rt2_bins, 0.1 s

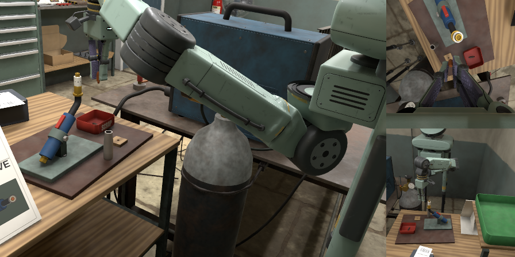R 758 46 227, 0 -1 -100, 96 -26 0, 9. Camera 126 675 502, 43 -80 -42, -84 -52 12

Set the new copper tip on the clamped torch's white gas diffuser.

0 132 135 138 127 128 145 241
